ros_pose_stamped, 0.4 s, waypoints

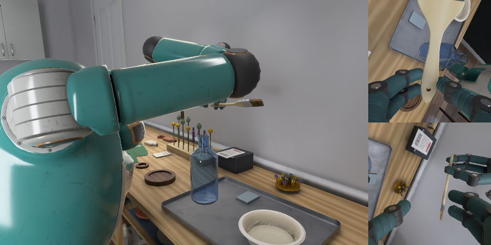R 410 172 357, 71 35 -61, 30 64 71, 50, tips 0 -34 146, 12 33 147, -12 33 147. L 490 273 311, -25 -46 -85, -53 -67 52, 15, tips 0 16 145, 12 -15 147, -12 -17 146. Base. Camera 160 -648 447, 21 96 -21, 98 -22 -3
right_pose: {position: {x: 0.4103, y: 0.1723, z: 0.3565}, orientation: {x: 0.292, y: 0.849, z: 0.311, w: 0.313}}
right_gripper: {position: 0.0496}
right_thumb: {thumb_x: 0.0000, thumb_y: -0.0341, thumb_z: 0.1458}
right_index: {index_x: 0.0115, index_y: 0.0325, index_z: 0.1467}
right_middle: {middle_x: -0.0115, middle_y: 0.0325, middle_z: 0.1467}
left_pose: {position: {x: 0.4898, y: 0.2730, z: 0.3113}, orientation: {x: 0.912, y: -0.307, z: -0.047, w: 0.270}}
left_gripper: {position: 0.0154}
left_thumb: {thumb_x: 0.0000, thumb_y: 0.0163, thumb_z: 0.1455}
left_index: {index_x: 0.0115, index_y: -0.0155, index_z: 0.1471}
left_middle: {middle_x: -0.0115, middle_y: -0.0170, middle_z: 0.1464}
base: {forward: 0.0000, left: 0.0000, turn_left: 0.000}

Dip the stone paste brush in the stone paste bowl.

right_pose: {position: {x: 0.4106, y: 0.1724, z: 0.3564}, orientation: {x: 0.292, y: 0.849, z: 0.309, w: 0.315}}
right_gripper: {position: 0.0498}
right_thumb: {thumb_x: 0.0000, thumb_y: -0.0344, thumb_z: 0.1458}
right_index: {index_x: 0.0115, index_y: 0.0324, index_z: 0.1466}
right_middle: {middle_x: -0.0115, middle_y: 0.0324, middle_z: 0.1466}
left_pose: {position: {x: 0.3905, y: 0.2547, z: 0.3129}, orientation: {x: 0.905, y: -0.220, z: -0.076, w: 0.356}}
left_gripper: {position: 0.0011}
left_thumb: {thumb_x: 0.0000, thumb_y: 0.0030, thumb_z: 0.1398}
left_index: {index_x: 0.0115, index_y: -0.0027, index_z: 0.1423}
left_middle: {middle_x: -0.0115, middle_y: -0.0073, middle_z: 0.1425}
base: {forward: 0.0001, left: -0.0001, turn_left: -0.001}
